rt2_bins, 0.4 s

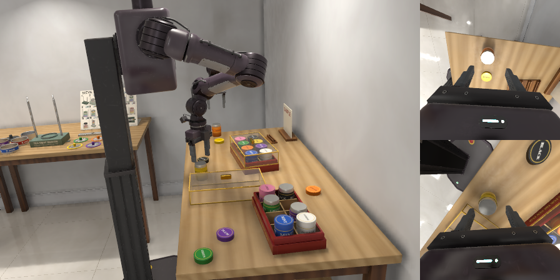R 211 -5 100, 0 0 -100, 82 58 0, 72. L 424 497 172, 0 0 -100, 98 -18 0, 72. Base. Camera -38 -1252 613, 22 92 -33, 96 -25 -7

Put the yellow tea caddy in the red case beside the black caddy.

0 125 125 104 128 128 128 89 128 128 128 128 128 128 89 128 128 128
